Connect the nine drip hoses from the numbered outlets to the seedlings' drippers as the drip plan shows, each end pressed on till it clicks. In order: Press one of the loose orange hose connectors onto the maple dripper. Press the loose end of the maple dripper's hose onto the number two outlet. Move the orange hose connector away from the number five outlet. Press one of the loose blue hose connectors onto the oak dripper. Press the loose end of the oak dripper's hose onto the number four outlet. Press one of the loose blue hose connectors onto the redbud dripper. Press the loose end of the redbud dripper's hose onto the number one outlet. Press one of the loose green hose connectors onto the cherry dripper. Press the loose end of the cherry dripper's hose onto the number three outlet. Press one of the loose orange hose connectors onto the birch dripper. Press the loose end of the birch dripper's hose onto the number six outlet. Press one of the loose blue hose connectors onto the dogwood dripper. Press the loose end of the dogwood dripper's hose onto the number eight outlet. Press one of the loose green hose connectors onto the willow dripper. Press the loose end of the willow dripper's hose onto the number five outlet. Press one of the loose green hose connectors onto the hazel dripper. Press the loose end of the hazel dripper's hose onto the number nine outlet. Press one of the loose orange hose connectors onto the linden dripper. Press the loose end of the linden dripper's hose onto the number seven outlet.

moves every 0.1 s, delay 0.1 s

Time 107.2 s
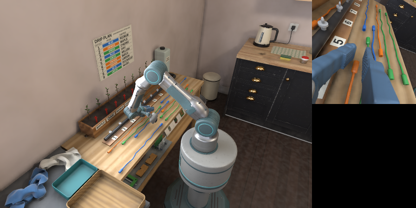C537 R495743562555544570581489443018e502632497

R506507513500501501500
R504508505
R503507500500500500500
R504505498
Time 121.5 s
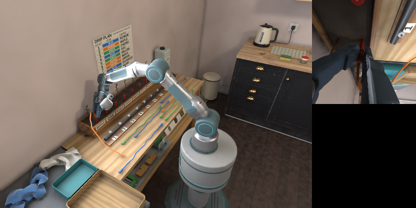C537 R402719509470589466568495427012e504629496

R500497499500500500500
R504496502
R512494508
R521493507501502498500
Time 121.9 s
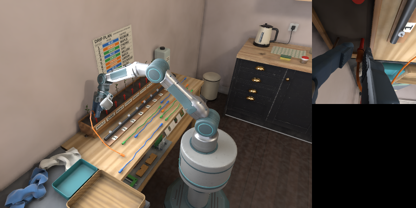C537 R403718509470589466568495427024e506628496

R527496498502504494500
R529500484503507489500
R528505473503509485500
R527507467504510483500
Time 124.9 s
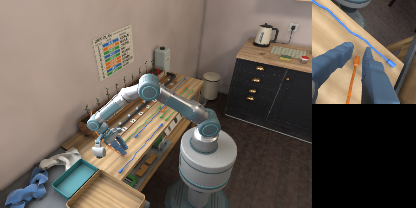C537 R453742450557579480482488402024e494635465

hold
hold
hold
R499503500500500501500
R496509499500500502494
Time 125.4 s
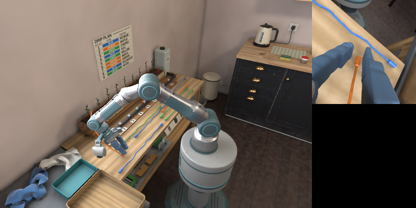C537 R453742451557579480482488402024e494635465

R495512499
R495512499
R495510500500501501500
R496507500
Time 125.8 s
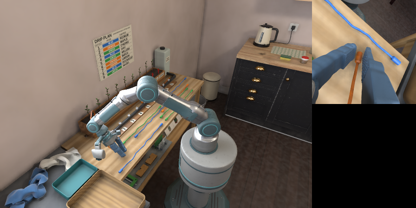C537 R451747450556580480483487402018e491638465

hold
R500500500
hold
R501499501500500500482
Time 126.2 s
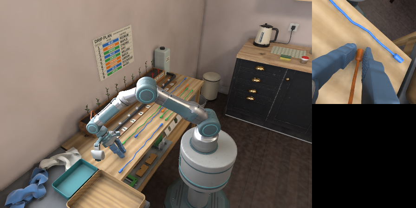C537 R450749450556581479482487402018e490639465

hold
hold
hold
hold
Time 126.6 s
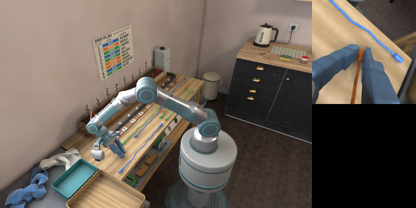C537 R450749450556580479482488402012e490639465

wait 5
R501498500
hold
hold
hold
R501490501500499501500
R501482504500499502500
R499477515500497507500
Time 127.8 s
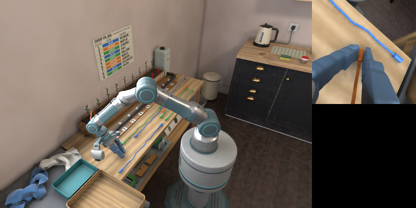C537 R450746450555581480483487402012e492637465

R497480527500495512500
R495483534499494516500
R495487536500493517500
R494488537500493517500
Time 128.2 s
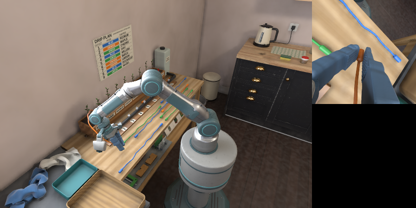C537 R449740459544588482490485402012e498629468

R493488537500492518500
R493488537500493518500
R494488536500493518500
R494488535500493518500
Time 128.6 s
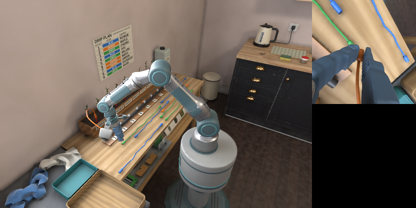C537 R446735474523596485504483402012e509619474

R494487535500493518500
R494487535500493518500
R494487535500493518500
R494487535500493518500
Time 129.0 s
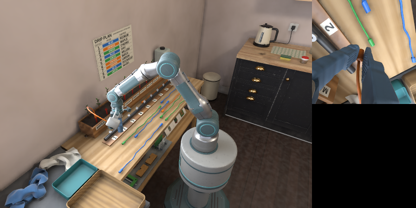C537 R443730490497599485520486403012e521611481

R493487535500493518500
R494487535500493518500
R494490534500494517500
R495497530500495515500
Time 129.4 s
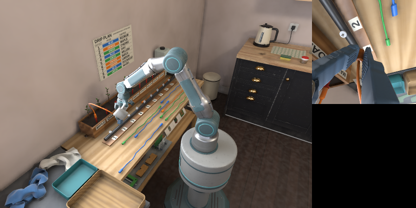C537 R440726503477596483532491406012e527609485

R496507523500495511500
R498514514500497507500
R499516507500499504500
R501510501
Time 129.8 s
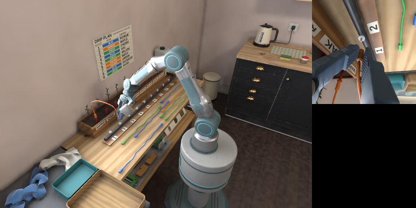C537 R438728513463591481539497408012e528610491

R501503499
R501498499
hold
hold
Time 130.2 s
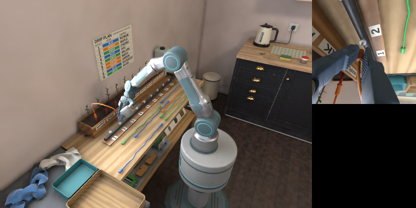C537 R438731514461590481539497408012e527610492

hold
R501499498
hold
R500499498
hold
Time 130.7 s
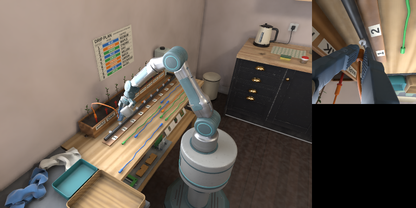C537 R438731514461590481539497408012e527610492

hold
hold
R501500500
R502502500
R502504500
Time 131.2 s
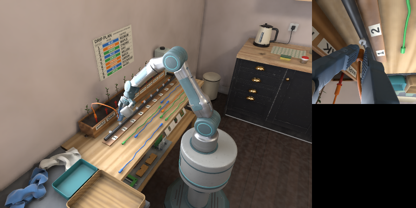C537 R438731514461590481539497408012e526611492

R501504500
R501504500
R501504500
R501505500
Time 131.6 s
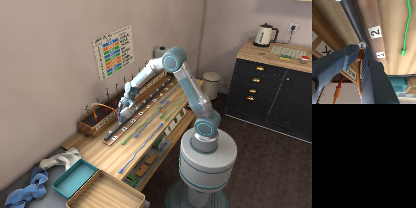C537 R438733514461590481539497408012e526611492

R501505500
R501505500
R501504499
R501505500
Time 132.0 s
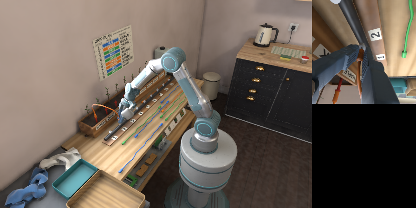C537 R438736514461590481539497408012e524612493

R501506500
R501507500
R501508500500500500500
R501509500
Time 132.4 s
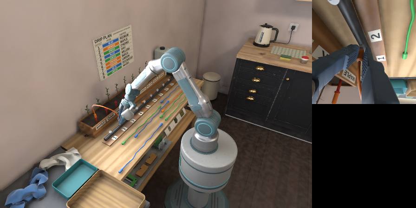C537 R438737514461590481539497408012e523613494

R501499500
hold
hold
hold
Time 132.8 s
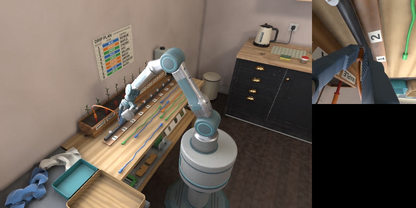C537 R438738514461590480539497408012e523613494

hold
hold
R501498500
R501496500
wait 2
